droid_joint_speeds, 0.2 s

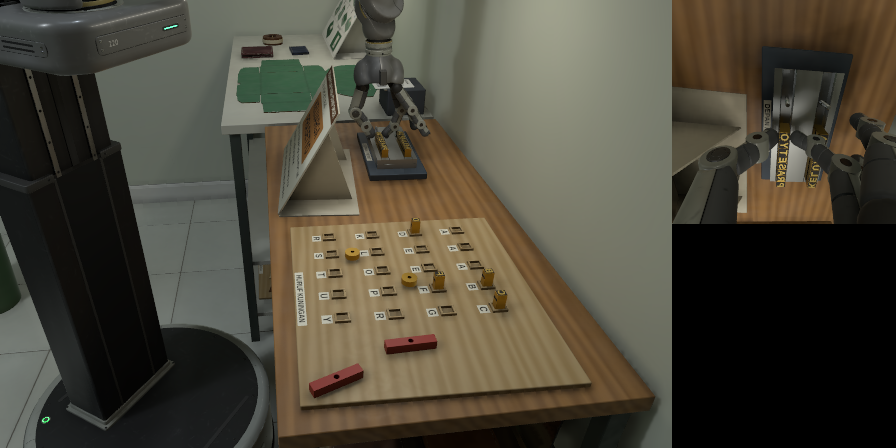R joints -53 60 7 89 -27 37 29, 386 500 891, 5 -2 -100, 84 54 3, 15, tips 0 -19 176, 30 94 176, 0 19 178, -30 105 172. Torso joints 936. Base. Camera 842 -622 1372, -38 76 -53, 89 45 0

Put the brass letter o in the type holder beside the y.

[0.10, -0.23, -0.02, 0.20, 0.06, 0.05, 0.02, 0.82, 0.000, -0.028, 0.001, 0.000, 0.070, -0.035, 0.000, 0.023, 0.000, 0.000, 0.039, -0.029, -0.001, 0.000, 0.000, 0.00]
